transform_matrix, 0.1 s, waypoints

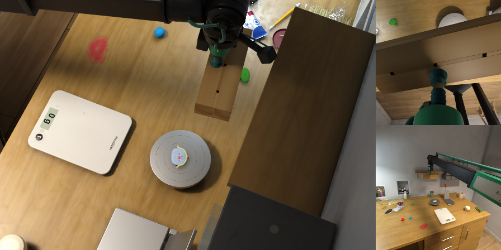R 777 -533 413, 0 0 -100, -62 -79 0, 0. Camera 427 -1039 1468, 21 35 -91, 91 -40 6
matrix: 0.785 -0.619 -0.002 0.777 -0.619 -0.785 0.002 -0.533 -0.003 0.000 -1.000 0.413; gripper: 0.000

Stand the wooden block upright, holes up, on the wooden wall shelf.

matrix: 0.751 -0.661 -0.002 0.772 -0.660 -0.751 0.002 -0.534 -0.003 0.000 -1.000 0.444
